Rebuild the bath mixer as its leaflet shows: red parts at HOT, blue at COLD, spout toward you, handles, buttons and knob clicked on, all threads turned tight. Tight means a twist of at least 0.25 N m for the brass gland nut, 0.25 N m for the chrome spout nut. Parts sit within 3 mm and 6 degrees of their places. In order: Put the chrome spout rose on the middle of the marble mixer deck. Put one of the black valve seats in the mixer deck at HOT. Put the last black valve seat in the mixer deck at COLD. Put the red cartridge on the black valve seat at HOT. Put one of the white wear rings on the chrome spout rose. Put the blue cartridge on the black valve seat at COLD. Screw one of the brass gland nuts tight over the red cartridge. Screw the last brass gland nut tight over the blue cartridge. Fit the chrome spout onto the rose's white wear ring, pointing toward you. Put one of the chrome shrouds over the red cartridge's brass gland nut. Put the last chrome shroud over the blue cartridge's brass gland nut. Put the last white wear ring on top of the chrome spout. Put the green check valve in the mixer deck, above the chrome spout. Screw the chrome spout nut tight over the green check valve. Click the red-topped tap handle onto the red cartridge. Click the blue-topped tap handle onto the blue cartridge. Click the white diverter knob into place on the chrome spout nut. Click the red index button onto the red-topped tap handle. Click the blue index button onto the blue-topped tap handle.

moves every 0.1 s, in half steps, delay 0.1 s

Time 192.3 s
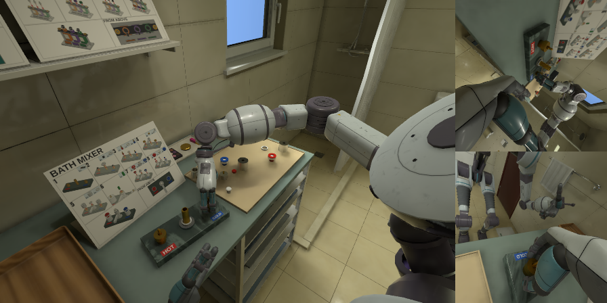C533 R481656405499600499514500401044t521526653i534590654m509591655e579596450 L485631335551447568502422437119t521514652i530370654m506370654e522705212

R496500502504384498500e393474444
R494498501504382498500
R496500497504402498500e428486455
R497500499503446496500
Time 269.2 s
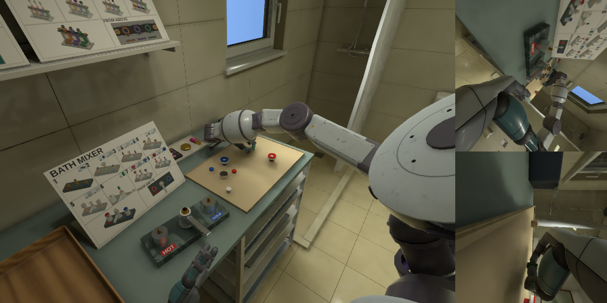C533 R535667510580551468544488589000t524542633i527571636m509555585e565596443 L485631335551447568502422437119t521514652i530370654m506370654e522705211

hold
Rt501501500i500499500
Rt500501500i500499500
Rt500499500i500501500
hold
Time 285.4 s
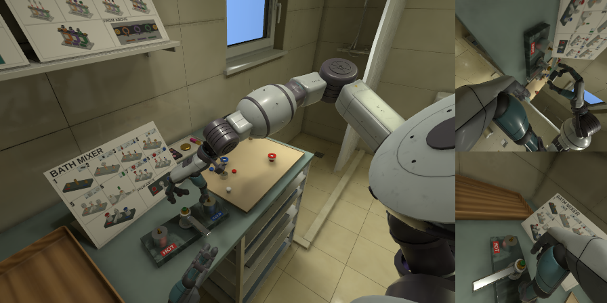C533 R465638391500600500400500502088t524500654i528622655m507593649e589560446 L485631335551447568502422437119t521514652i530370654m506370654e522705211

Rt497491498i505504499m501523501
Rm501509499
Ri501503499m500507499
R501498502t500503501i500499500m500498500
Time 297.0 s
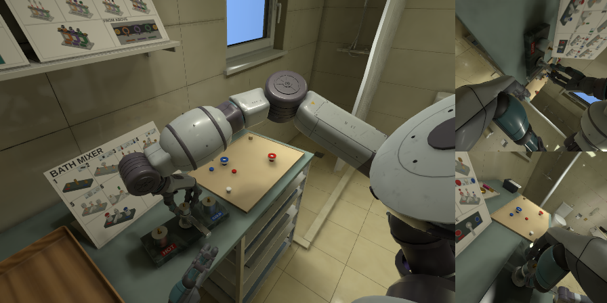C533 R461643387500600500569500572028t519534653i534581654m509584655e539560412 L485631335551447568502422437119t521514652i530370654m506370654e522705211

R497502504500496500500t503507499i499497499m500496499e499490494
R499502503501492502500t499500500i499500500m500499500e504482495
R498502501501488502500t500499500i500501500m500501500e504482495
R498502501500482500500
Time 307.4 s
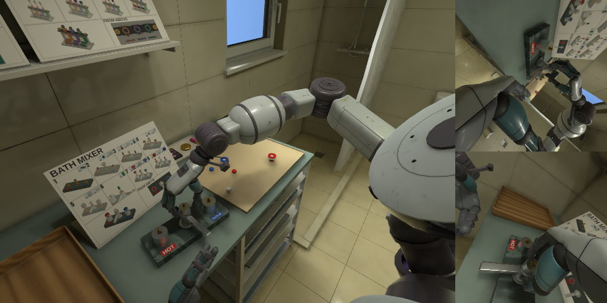C533 R463644387500600501415501447043t521526653i534589655m509589654e585579450 L485631335551447568502422437119t521514652i530370654m506370654e522705211

R498500501497426499500e467566497
R499500503497422499500
R499500503497412499500e435552476
R498500501499402498500
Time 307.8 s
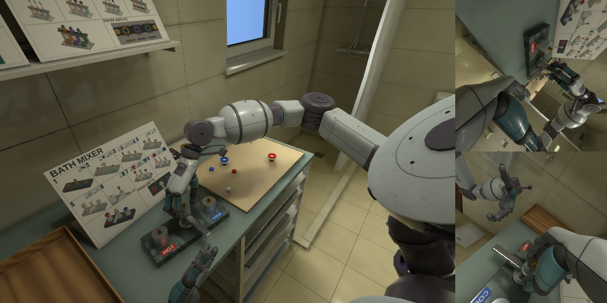C533 R463644388500600500455500411043t521526653i534589655m509590654e576592449 L485631335551447568502422437119t521514652i530370654m506370654e521705211

R497498499500390500500e399530447
R497502499499382498500m499499500
R496500500499382498500e391492427
R496500500501384497500e398478423
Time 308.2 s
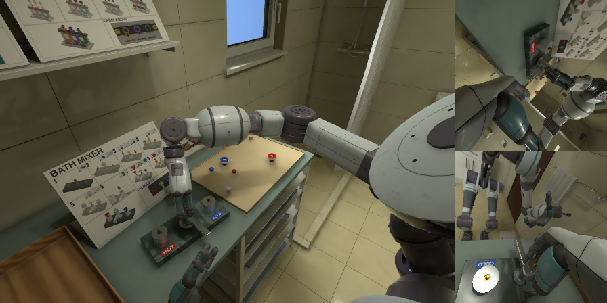C533 R463644388499600499531500405043t521526653i534589655m509590654e557597438 L485631335551447568502422437119t521514652i530370654m506370654e522705211

R496496500502382499500e406474421
R496498497502384499500m501500500e416476425
R496498497503420496500
hold
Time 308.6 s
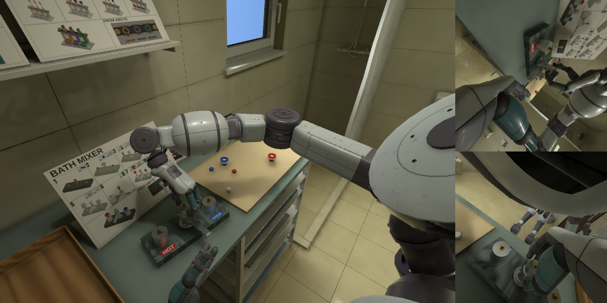C533 R462644388500600499588500452042t521527653i534589655m509589654e542592425 L485631335551447567502422437119t521514652i530370654m506370654e522704211

R500500500502492499500
R500500500
hold
hold
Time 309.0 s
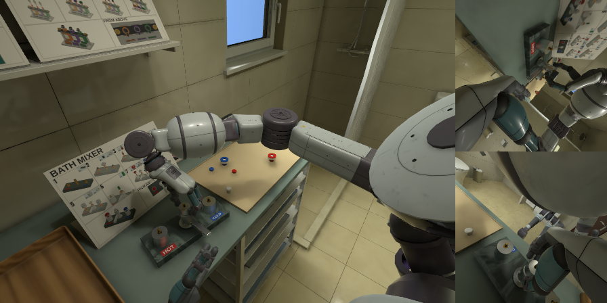C533 R462644389500600500588500453042t521527653i534589655m509589654e541592424 L485631335551447568502422437119t521514652i530370654m506370654e522704211

hold
hold
R499500498
hold
hold
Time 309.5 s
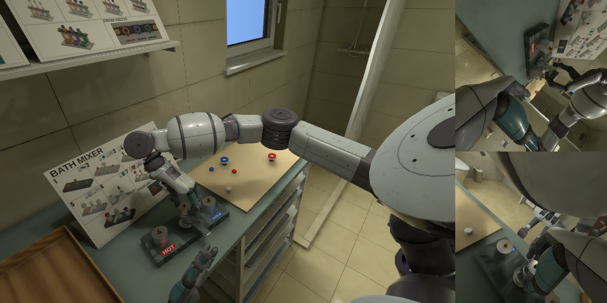C533 R462644388500600500588500453042t521527653i534589655m509589654e541592424 L485631335551447568502422437119t521514652i530370654m506370654e522704211

hold
R500500500500502500500i500497499m500499500e503486501
R500502500500504500500t500504500i500494499m500495500e503480501
R500500500500506500500i500494500
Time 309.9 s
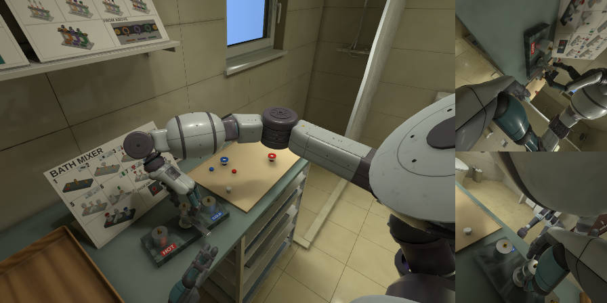C533 R462644388500600500587500451038t522528653i534586654m509587654e541590424 L485631335551447568502422437119t521514652i530370654m506370654e522705211

R502498499500506500500m500495500
R500500500500506500500t500503500i500496500m499500500
R500500500500506500500t500503501i500495500
R500500500500508500500i500495500m500501500
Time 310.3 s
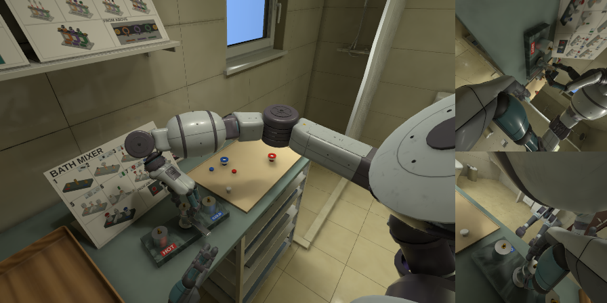C533 R462644388500600500585500448031t522532653i534580655m509586655e542590425 L485631335551447568502422437119t521514652i530370654m506370654e522705211

R500500500500510500500t500504500i500495500
R501500502500522500500t500506500i499500500
R501500502500538500500t500504499i499498499m500498499e523500522
R503500501500572500500t501508498i499496499m500496499
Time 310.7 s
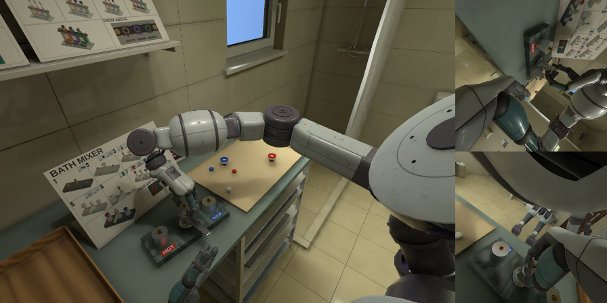C533 R462644388500600501576500435029t521534654i534580655m509587655e544590427 L485631335551447568502422437119t521514652i530370654m506370654e522705211

R504500498500602500500t502513497i499492498m499493498e575500564
R504500498498620501500t502516495i499490497m499491497
R502500499499622503500e610490577
R502500499497618504500t501516496e612478569
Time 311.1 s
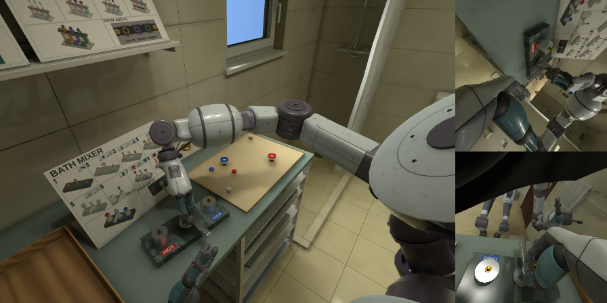C533 R463644387501600502510502400026t522535653i534578654m509585654e561590440 L485631335551447568503422437119t521514652i530370654m506370654e522705211

R500498500497614504500
R500498500497604504500m500492498e594450540 Le503500501
R500500500497592504500
R497500499500584504500e557420508
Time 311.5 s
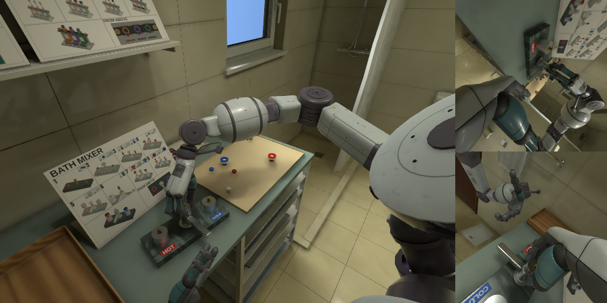C533 R463644387502600501441501420026t522535653i534578654m509585654e579580448 L485631335551447568503422437119t521514652i530370654m506370654e522705211

R498500501500574504500
R498500501499564503500e525408484
R497500504499560503500
R497500504501560502500
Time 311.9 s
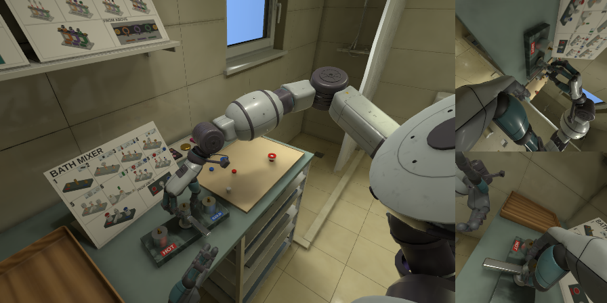C533 R462644386501600499410500456026t522535653i534578654m509585654e584561445 L485631335551447568502422437119t521514652i530370654m506370654e522705211

R499500503503558501500e497422465
R497500504503556501500e494464480
R497500504503556501500e491510500
R497500504503558501500e488534511
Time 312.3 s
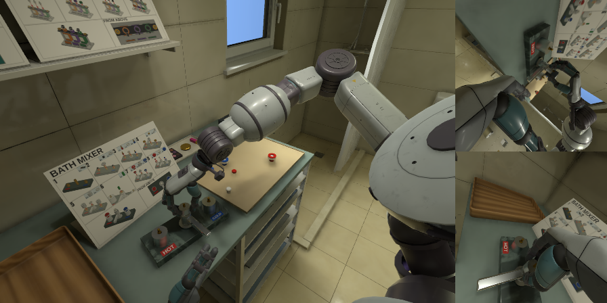C533 R462644386501600499400501495026t522535653i534578654m509585654e583553441 L485631335551447568502422437119t521514652i530370654m506370654e522705211

R497502504503564501500e475556513
R497500504503580501500e456546499
R497500504502596499500
R496500502502608499500e413478444
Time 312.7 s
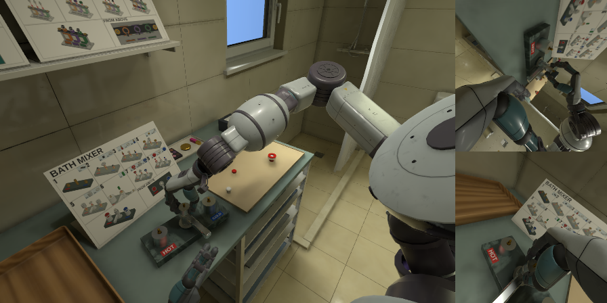C533 R462644386500600499412501548026t523535653i535578654m509585654e575561441 L485631335551447568502422437119t521514652i530370654m506370654e522705211

R497500504504616498500
R497500504504622498500e393480419
R497500504504622498500
R500500504505622497500e405492415
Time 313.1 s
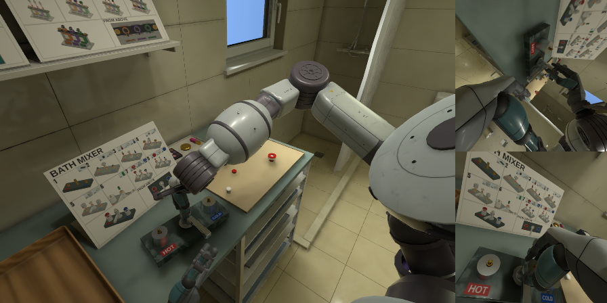C533 R461644386499600498477502597026t523535653i534578654m509584654e555558427 L485631335551447567502422437119t521514652i530370654m506370654e522705211

R500500504504622495500t498517495e414500419
R500500504503620496500
R502500504503614496500e442512443
R504500503501578497500e463490452
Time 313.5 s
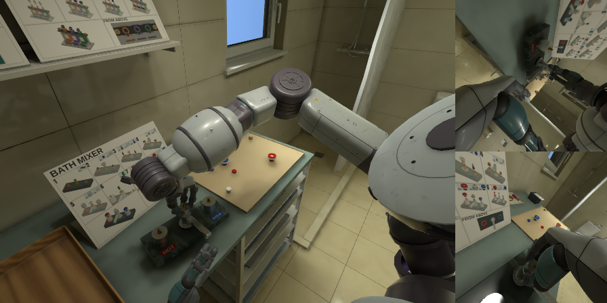C533 R461644387499600499558501582026t522534653i534577654m509584654e541560415 L485631335551447568502422437119t521514652i530370654m506370654e522705211

R503498501502534499500
hold
hold
R502500499500494500500t500515496i499494498m500494498
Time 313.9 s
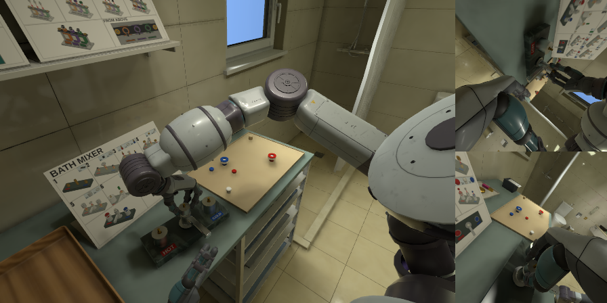C533 R461644387500600500570500571026t521534653i534577654m509584654e539559411 L485631335551447568502422437119t521514652i530370654m506370654e522705211

R504500498500490500500t500506499i499497500m500498500
R504500498500486500500t500499500i500501500m500501500
R502500499499480498500
R502500499499460498500t499500500m500501500
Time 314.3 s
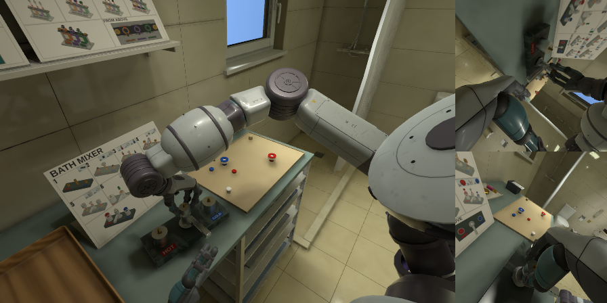C533 R461644387500600500564500577029t522532654i534578654m509585654e540558412 L485631335551447568502422437119t521514652i530370654m506370654e522705211

R501500497500438500500t499500500i500501500m500502500e527476517
R501500497499410503500t499499500i500502500m500503500
R502500495498390501500t499495499i500508500m500506500e562470548
R504500495498380501500t498494499i499511500e578502578
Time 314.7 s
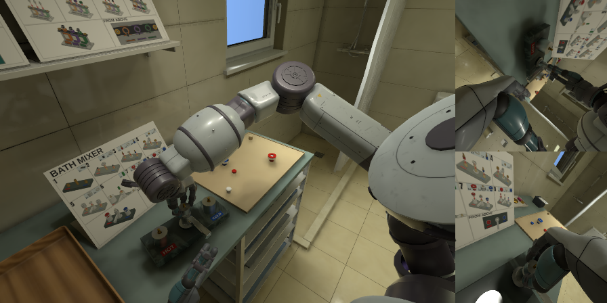C533 R461644387501600500513500599035t522529654i534581654m509588654e547553417 L485631335551447568502422437119t521514652i530370654m506370654e522705211

R503498496498378501500m500503500
R504502498496376502500t500499500i500504500m500499500
R503500496497378504500e607520586
R505500497497384504500i500499500
